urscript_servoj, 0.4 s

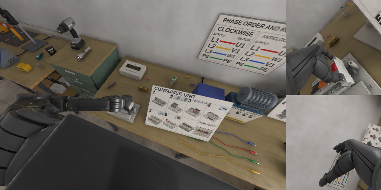R joints 4 75 46 132 56 -66 136, 448 -381 1493, 85 52 8, 53 -84 -15, 81, tips 13 -10 103, 18 89 104, 3 89 105, -11 90 102, -24 88 86. L joints 15 62 -62 122 3 -58 75, 380 230 878, 1 0 -100, -100 1 -1, 26, tips 13 -12 104, 14 -63 105, 5 -37 53, -9 -35 47, -18 -35 43. Torso joints 861. Base. Head 22 58. Camera 116 25 1516, 49 20 -85, 38 -93 0
servoj([0.0634, 1.3167, 0.8013, 2.2974, 0.9818, -1.1480, 2.3778]) # right
rq_move(0) # right
set_thumb([0.013, -0.010, 0.103]) # right
set_index([0.018, 0.089, 0.104]) # right
set_middle([0.003, 0.089, 0.105]) # right
set_ring([-0.011, 0.090, 0.102]) # right
set_little([-0.024, 0.088, 0.086]) # right
servoj([0.2613, 1.0775, -1.0902, 2.1312, 0.0456, -1.0106, 1.3175]) # left
rq_move(172) # left
set_thumb([0.013, -0.012, 0.104]) # left
set_index([0.014, -0.063, 0.105]) # left
set_middle([0.005, -0.037, 0.053]) # left
set_ring([-0.009, -0.035, 0.047]) # left
set_little([-0.018, -0.035, 0.043]) # left
set_torso([0.861])
set_base([0.000, 0.000, 0.0000])
set_head([0.3855, 1.0107])

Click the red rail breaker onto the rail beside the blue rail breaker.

servoj([0.2264, 1.0433, -1.0988, 2.0589, -0.0436, -0.9763, 1.3401]) # left
rq_move(221) # left
set_thumb([0.015, -0.034, 0.100]) # left
set_index([0.016, -0.042, 0.100]) # left
set_base([0.000, 0.000, 0.0001])
set_head([0.3831, 1.0112])
